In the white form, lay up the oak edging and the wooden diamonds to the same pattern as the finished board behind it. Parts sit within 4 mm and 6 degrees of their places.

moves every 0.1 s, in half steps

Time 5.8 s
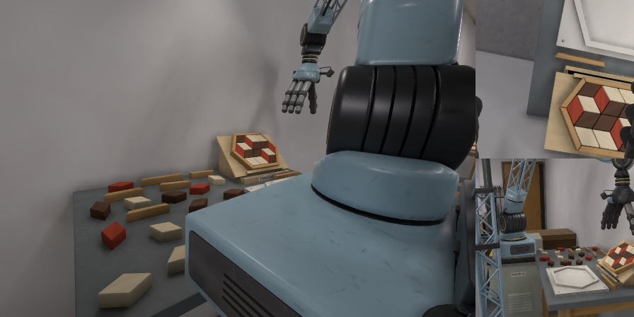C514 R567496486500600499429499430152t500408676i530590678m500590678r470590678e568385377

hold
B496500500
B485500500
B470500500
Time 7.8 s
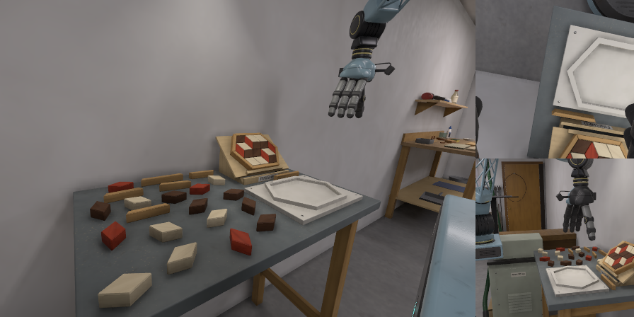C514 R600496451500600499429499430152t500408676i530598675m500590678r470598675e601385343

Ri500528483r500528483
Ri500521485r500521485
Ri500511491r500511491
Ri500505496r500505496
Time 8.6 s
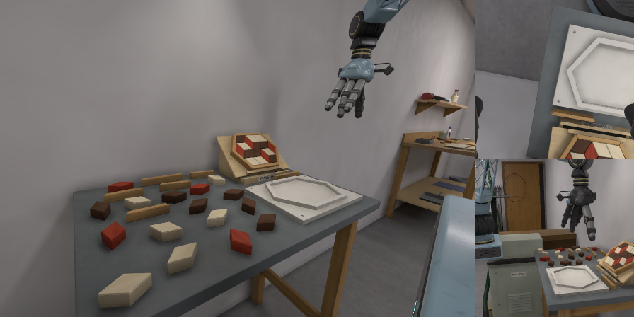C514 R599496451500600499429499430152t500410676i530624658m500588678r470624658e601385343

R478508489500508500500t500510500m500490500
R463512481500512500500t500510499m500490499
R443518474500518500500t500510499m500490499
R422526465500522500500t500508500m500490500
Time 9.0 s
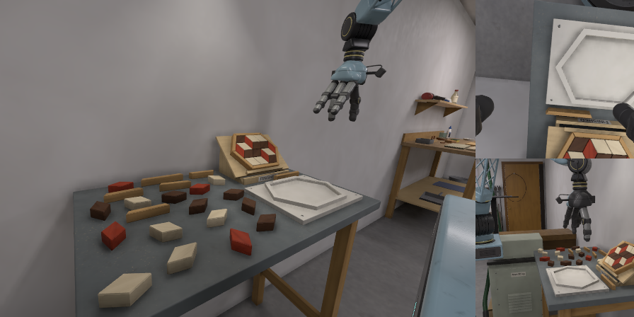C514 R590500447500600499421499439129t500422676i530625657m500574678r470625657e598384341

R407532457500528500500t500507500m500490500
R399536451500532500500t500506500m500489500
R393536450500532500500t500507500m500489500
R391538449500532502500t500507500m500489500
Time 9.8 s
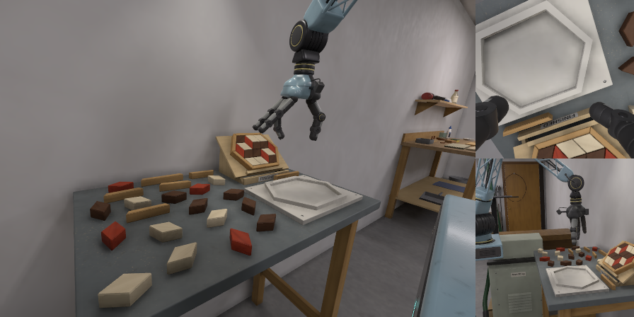C514 R543516425500600500401500484085t500438676i530625657m500546676r470625657e580380337

R393538450500534500500t500509500m500489488
R393538450500534500500t500509500m500490485
R391538449500532502500t500509500m500490490
R391538449501532502500t500510496m500496495
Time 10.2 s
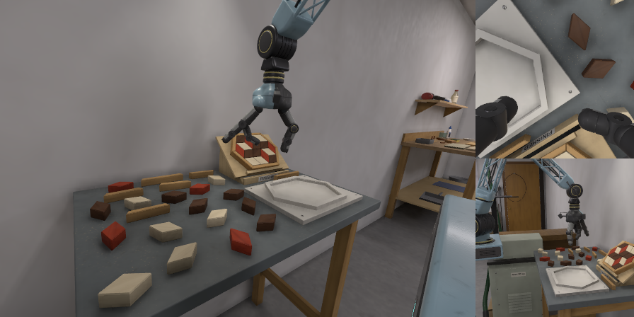C514 R520524414501600500400501509061t500448676i530625657m500533661r470625657e571381338

R391538449501534502500t500511491m500497499
R391538449500534502500t500511486
R391538449500534502500t500510485
R391538447500532502500t500509490e442520517
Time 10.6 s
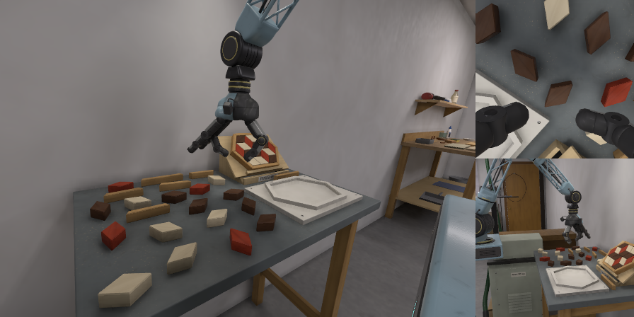C514 R499532404501600500405501532046t500462663i530625657m500531661r470625657e558385341

R393538448500532502500t500504501i500499501m500493497r500499501
R393538450500534502500t500495504i500500499m500500499r500500499
R391538449501534502500t500498499m500501500
R391538449501534502500t500502496i500501499r500501499
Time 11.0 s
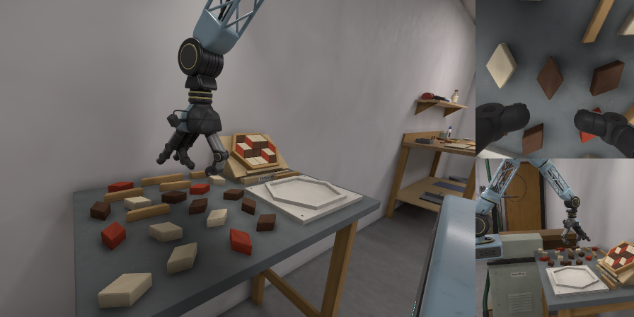C514 R472542391501600500418500558043t500463660i530621660m500530660r470621660e542390343

R393540450500534502500t500502498m500500501
R393544450500532502500t500505499i500502498m500491497r500502498
R408546455500528502500t500499499i500503497m500501500r500503497
R430542467501524502500t500502499m500502500
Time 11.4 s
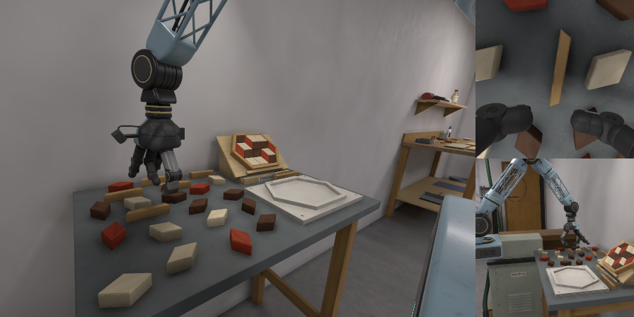C514 R451551381501600500434501575038t500466658i530620661m500527659r470620661e524398343

R454532479501518502500i500505496m500505502r500505496
R472522487500510502500m500502501
R487514493500504500500
Ri500501499r500501499
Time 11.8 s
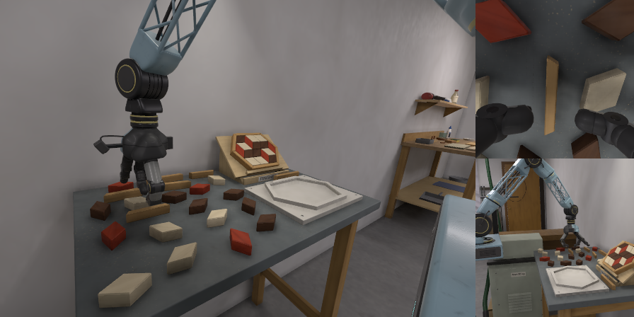C514 R446556378501600500440500580040t500467658i530625657m500530660r470625657e517402342

hold
hold
R502500500
R508510502t500504500m500496500
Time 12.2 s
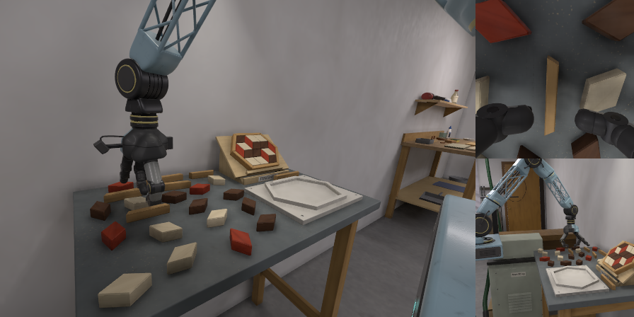C514 R446556378500600500439500580039t500467657i530625657m500530660r470625657e517402342

R514520501t500508500m500493500
R512528501t500511500m500490500
R506528499t500501500m500498499
R500522500t500504498i500496503m500491496r500496503
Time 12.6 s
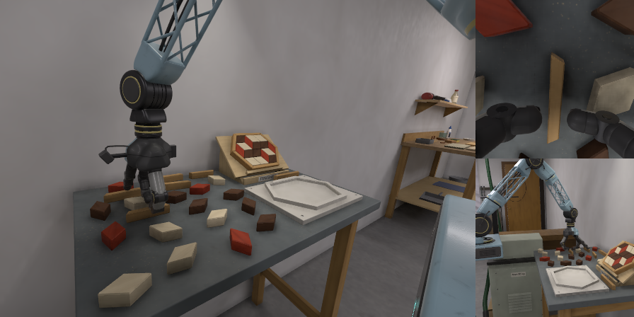C514 R448562379501600500439500580025t500475658i530624657m500523660r470624657e515404344

R500512502t500498500i500500499m500498500r500500499
R500504500t500502500i500501499m500497501r500501499
Rt500503501
Rt500501500m500498500
Rt500506497i500495504m500490495r500495504
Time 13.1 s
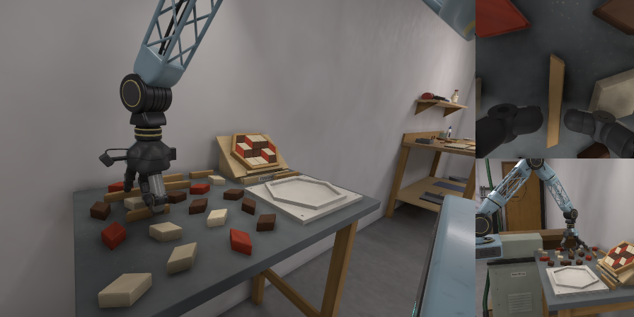C514 R448563379501600500439500580019t500477658i530625657m500519660r470625657e515405344

Rt500501500i500501500m500499500r500501500
Rt500504501i500501499m500498502r500501499
Rt500503502m500499503
Rt500504500m500496501
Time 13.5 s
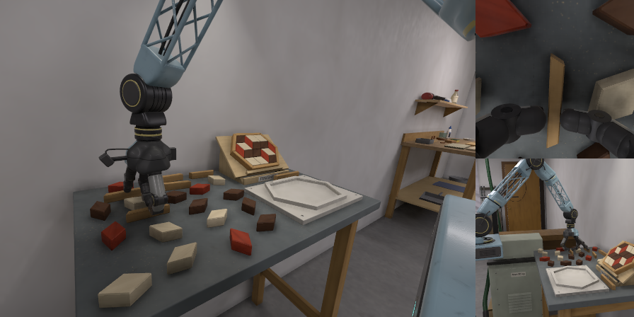C514 R448563379501600500439500580013t500479658i530624657m500515660r470624657e515405344

Rt500505500m500495500
Rt500505500m500495500
Rt500500499m500499500
Rt500501498i500497503m500495496r500497503
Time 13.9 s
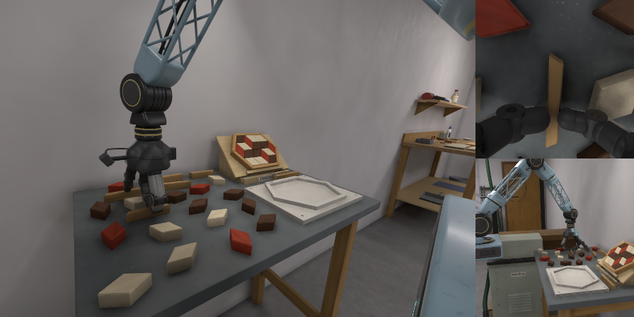C514 R448563379500600500439500580006t500483659i530624657m500512661r470624657e515405344

R500502500t500503497i500493506m500492495r500493506
Ri500493506m500493496r500493506
Ri500492506r500492506
R500494500i500492506r500492506
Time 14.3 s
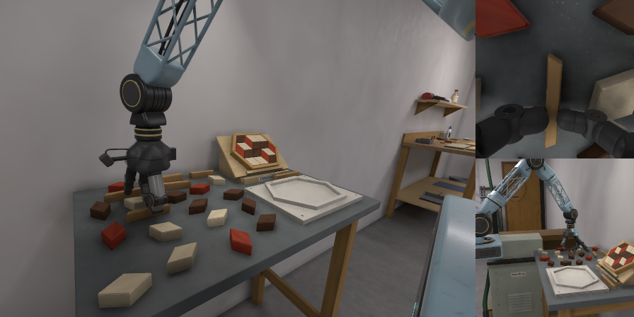C514 R448563379501600500439500580006t500482658i530617663m500512660r470617663e515405344

R502484500i500492506r500492506
R502466500i500492505r500492505
R506452501500504502500i500492505r500492505
R522448509500520502500i500492505r500492505
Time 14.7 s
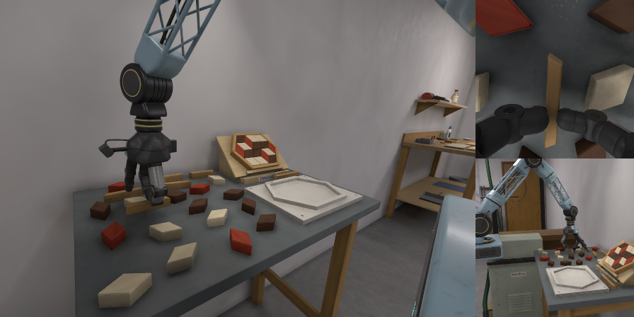C514 R448556379500600500440500580006t500482658i530607670m500512660r470607670e518401342

R542452520500536500500i500492505r500492505
R564468532500548500500i500493504r500493504
R579486538498554500500
R587496541498558500500
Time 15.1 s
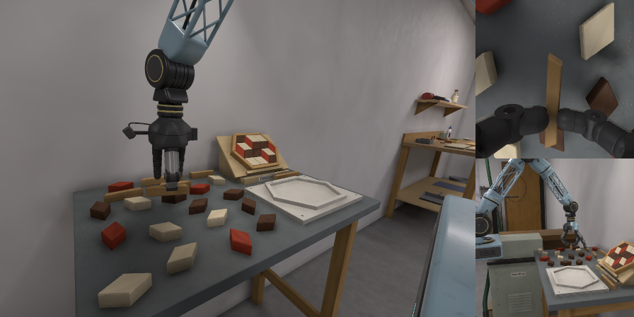C514 R461549385500600500470500595006t500482658i530599675m500512660r470599675e526395338

R589500542500558500500
R587500539500558500500
R589500540499558498500i500498500r500498500
R589500542499558498500e527490507
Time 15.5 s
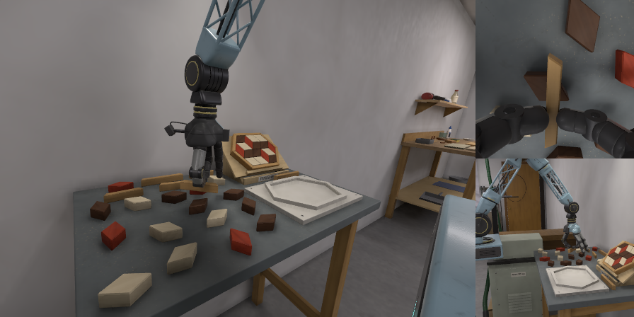C514 R478549393499600500509500600006t500482658i530598675m500512660r470598675e532392338

R587500539500558500500i500498501r500498501
R587500541500556500500
R587500541500556498500
R587500541500558498500
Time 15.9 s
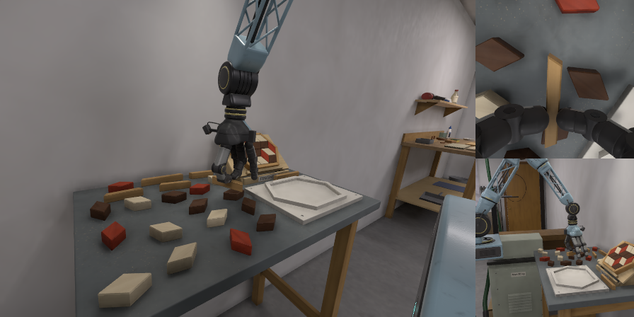C514 R499549403500600500556501583006t500482658i530596676m500512660r470596676e537390340

R587500539500558500500
R587500539500558500500
R587502541500558498500
R587502539500556498500
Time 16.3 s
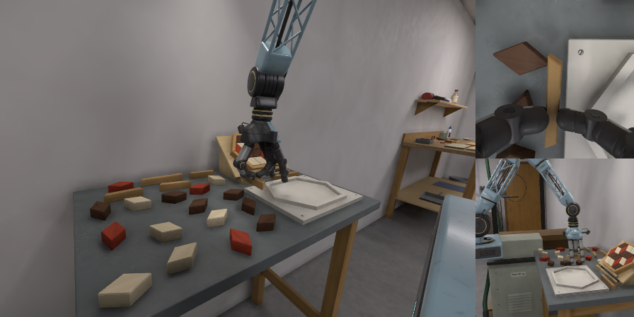C514 R518549412500600500586501551006t500482658i530596676m500512660r470596676e541390342

R585504539500554498500
R572504534500548500500
R556506526500536500500
R537504517500524498500
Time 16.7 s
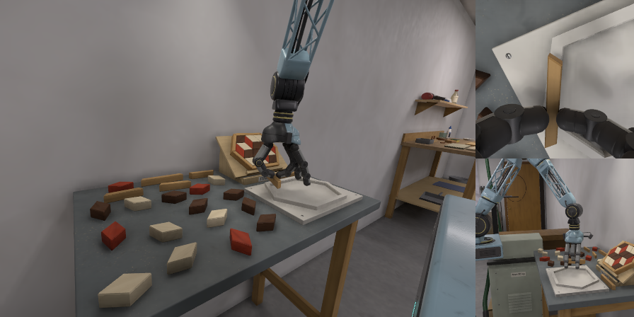C514 R534550419499600499598501517006t500482658i530596676m500512660r470596676e544391346

R522502509500514498500
R507502504
hold
hold
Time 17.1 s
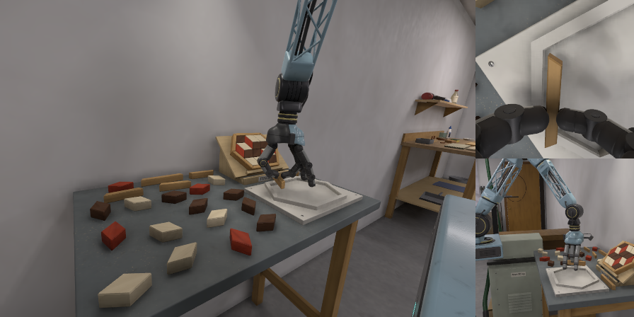C514 R537551420500600499599500511006t500482658i530596676m500512660r470596676e543392347

R500498500
hold
R500500500500502500500
R500502498500502502500i500499500r500499500
R503504497499500506500t500503499i500501499m500494497r500501499
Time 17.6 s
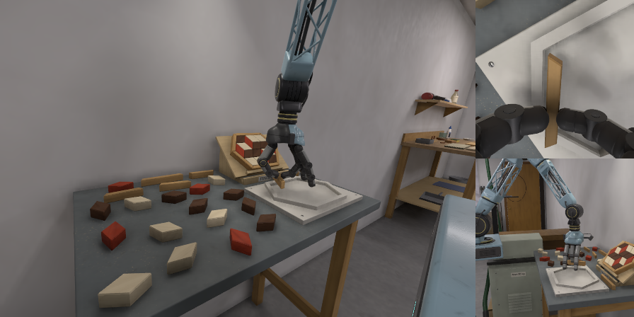C514 R537551420500600499599500510006t500482658i530595676m500512660r470595676e544392347

R503514497499500506500i500503498m500495497r500503498
R500528498i500505497r500505497
R496534499i500506497r500506497
R496528499i500505497m500496498r500505497
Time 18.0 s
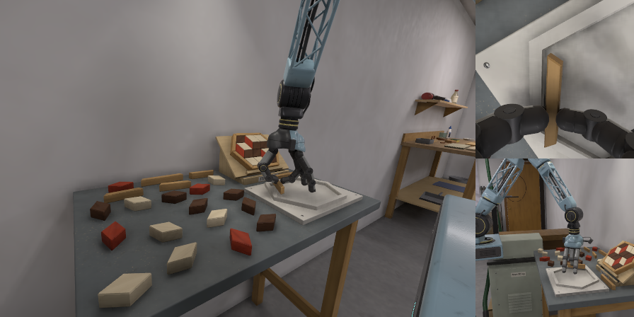C514 R537555420497600499599503510006t500482658i530599674m500511660r470599674e544394351

R494518499i500505498r500505498
R490510498i500504498r500504498
R492504500i500503498r500503498
hold
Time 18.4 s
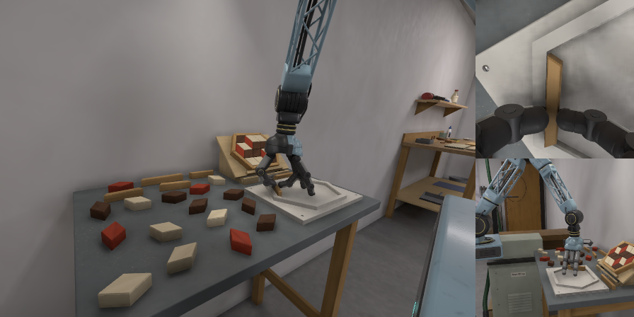C514 R535559419497600499599503510006t500482658i530605671m500511660r470605671e543395353

Ri500502499r500502499
hold
hold
Rt500501499m500498499
Rt500501500i500499500m500499500r500499500
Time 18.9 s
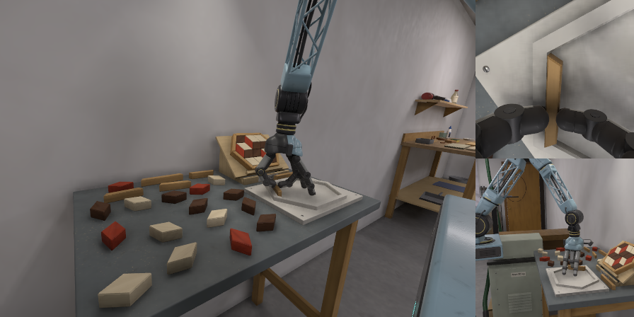C514 R535559420497600499599503510006t500482658i530607670m500511660r470607670e543395353

Rt500499500m500501500
hold
Rt500498500m500502500
Rt500496500i500508495m500506500r500508495
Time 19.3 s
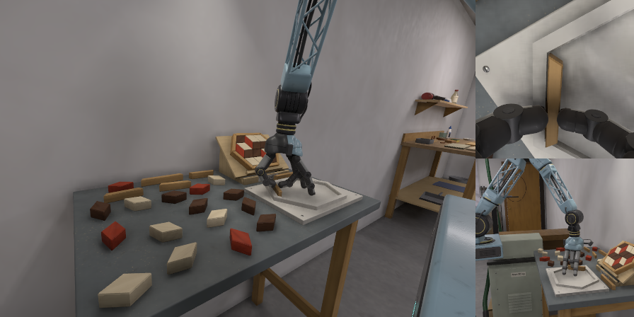C514 R535559420497600499599503510008t500481658i530606670m500512660r470606670e543395353

Rt500493500i500511493m500509500r500511493
Rt500491500i500512492m500511500r500512492
Rt500489501i500510493m500511500r500510493
Rt500490500i500508494m500510500r500508494
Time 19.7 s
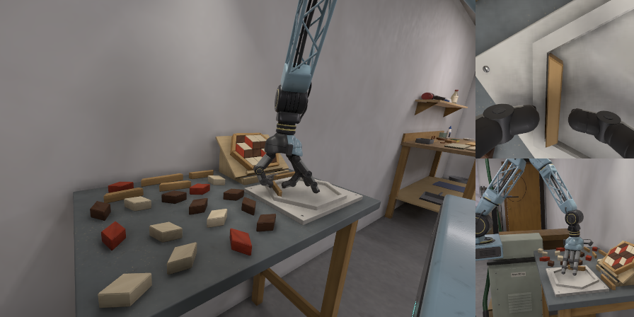C514 R535559420497600499599503510028t500473659i530619662m500524660r470619662e543395353

Rt500494500i500506495r500506495
hold
R500496498
R500488498
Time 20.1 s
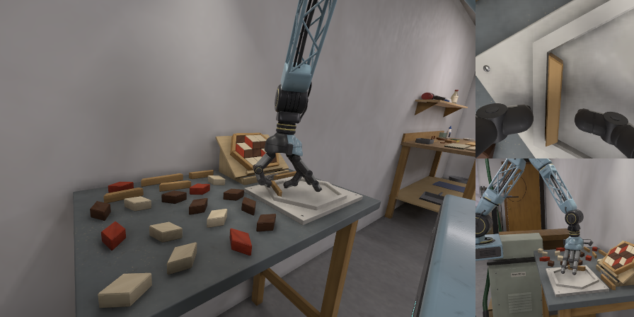C514 R535558419497600499599503510040t500467658i530624657m500530660r470624657e543395353

R500476500
R500464500t500501500
R500460500
R500466500
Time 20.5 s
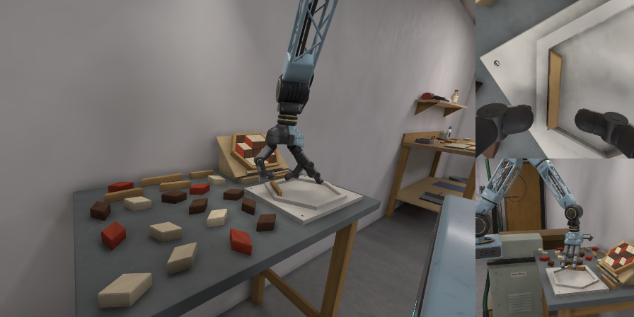C514 R535551420497600499599503510040t500467658i530625657m500530660r470625657e544392348

R500478500
hold
R500498500
hold
hold
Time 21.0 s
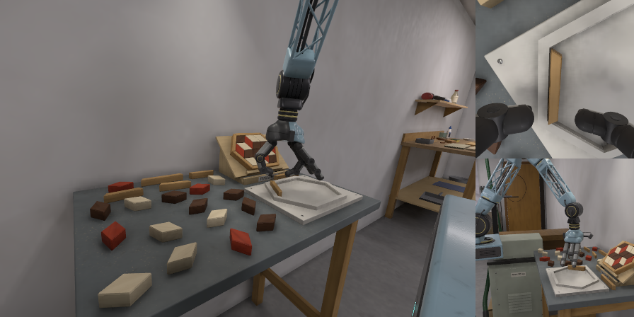C514 R535549419497600499599503510039t500467658i530625657m500530660r470625657e545391346

R501494502t500497500m500503500
R502490509t500494503m500507503
R510490525501496502500t500490508m500510508
R518496545505492503500t500490512m500511513
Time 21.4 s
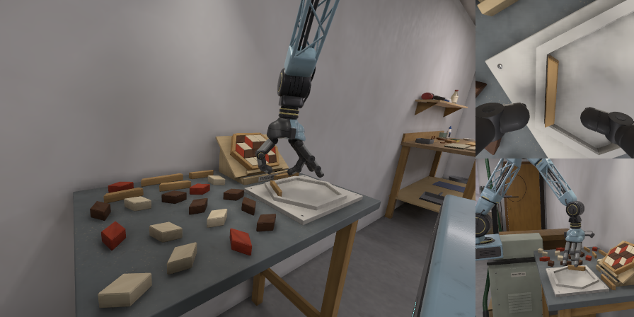C514 R536547422497600499599504511051t500462661i530625657m500537664r470625657e546390347

R529500569511484505500t500488514m500507512
R535500585515474508500t500488510m500509509
R542498592519470509500t500488506m500511505e557512546
R542498599523470508500t500489502m500512503e563512546
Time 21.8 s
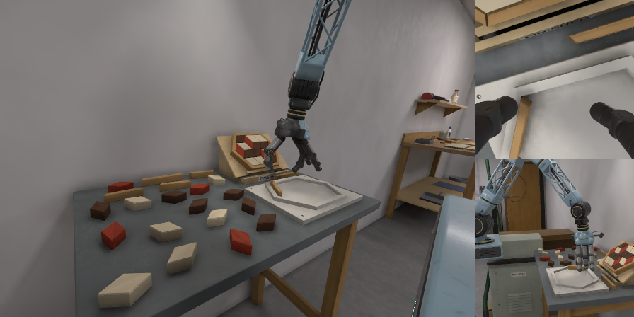C514 R544547442490599510595506532083t500445676i530625657m500552678r470625657e554393355

R540502598523470506500t500489500m500512501e565518546
R540506598523470506500t500489499m500511500e566522549
R539508594523472506500t500489499m500511500e559524547
R535512578521476505500t500489500m500512500
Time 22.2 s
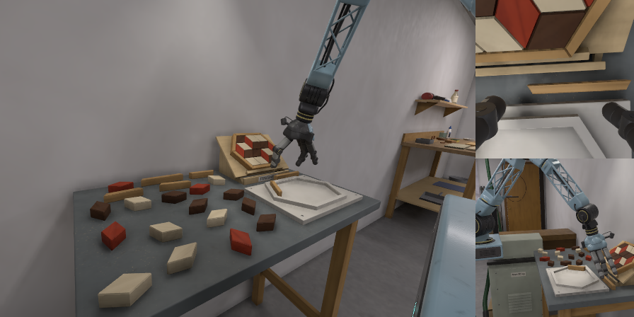C514 R552549463483596522585503552110t500432676i530625657m500565678r470625657e567398366

R525514559516482502500t500488500m500512500
R517512539512488501500t500492500m500511500
R507508520508494502500t500490500m500511500
R502502507t500488500m500511500
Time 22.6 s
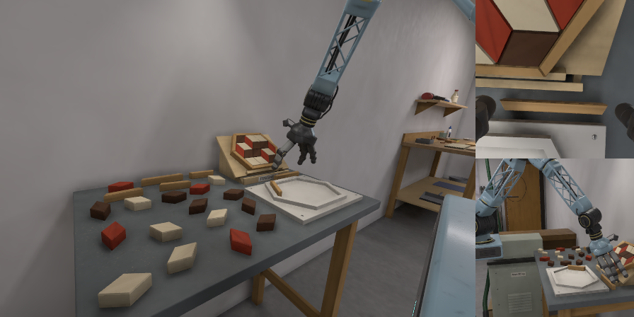C514 R555551470480594527581500559132t500423676i530625657m500578679r470625657e574402372

Rt500488500m500511499
Rt500490500m500508500
hold
Rt500496499
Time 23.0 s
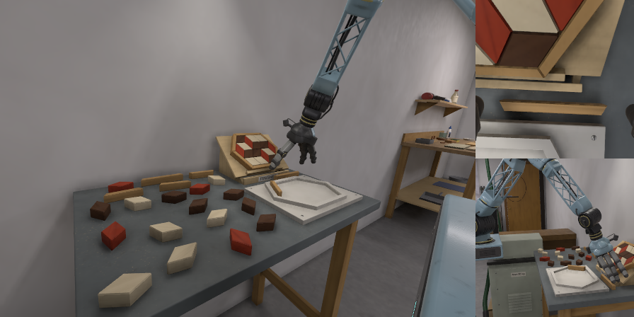C514 R555551471480594527581500559152t500409676i530625657m500591678r470625657e575402372

Rt500498500
hold
Rt500499500
hold
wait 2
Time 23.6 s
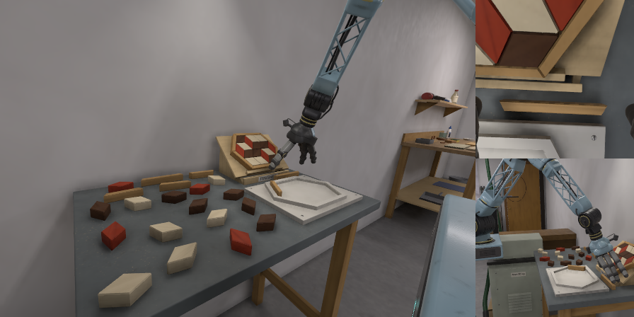C514 R555551471480594527581500559152t500407676i530625657m500591678r470625657e575402372

R500516500
R498534501
R498544501
R500544500
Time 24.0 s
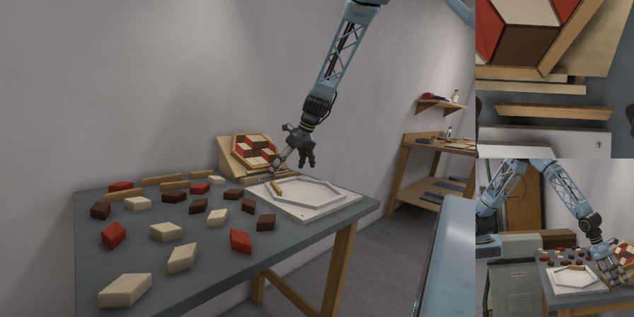C514 R555557471480594527581500559152t500407676i530625657m500591678r470625657e575405375

R500532498
R500518500
hold
hold
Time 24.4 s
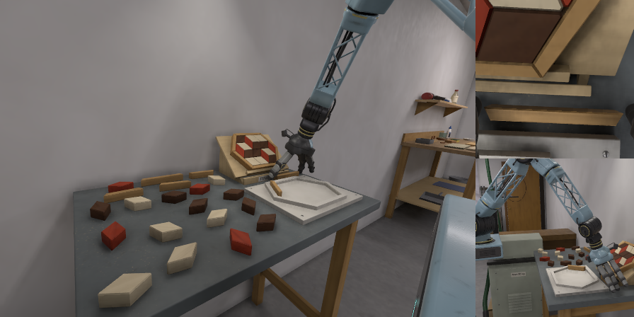C514 R555562471480594527581500559152t500407676i530625657m500591678r470625657e576407378

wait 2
Rt500502500m500498500
Rt500505500m500495500
Rt500508500m500492500
Rt500510499m500491499
Rt500507500m500497500
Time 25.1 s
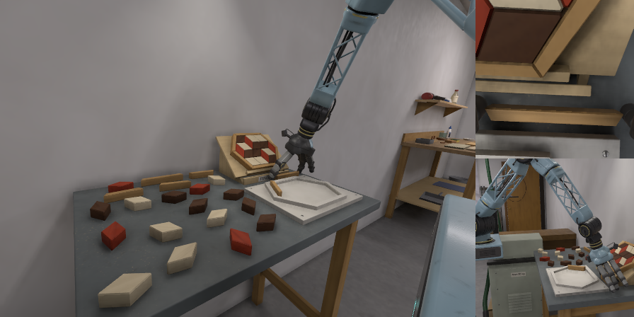C514 R555562471480594527581500559147t500414676i530625657m500584678r470625657e576407378

Rt500500501i500498502m500496502r500498502
Rt500502503i500493506m500489505r500493506
Rt500503503i500493506m500488505r500493506
Rt500508502i500492506m500489502r500492506
